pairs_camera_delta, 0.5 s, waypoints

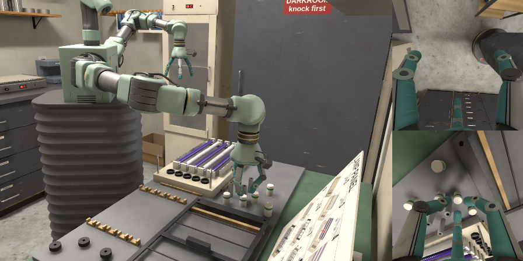R 143 173 906, -2 95 30, -100 -3 3, 27, tips 0 -22 147, 18 11 146, -19 11 147. L -92 -305 1663, -2 95 30, 10 30 -95, 142, tips 0 82 147, 71 -41 147, -71 -41 147. Base. Camera 1359, 2 -95 -30

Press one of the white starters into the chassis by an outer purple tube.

R: position x=-1 y=+24 z=+7 grip=+1 index index_x=+0 index_y=+0 index_z=+0 middle middle_x=+0 middle_y=+0 middle_z=+0 | L: position x=+0 y=+0 z=+0 | base forward=+0 left=+0 turn_left=+0.0
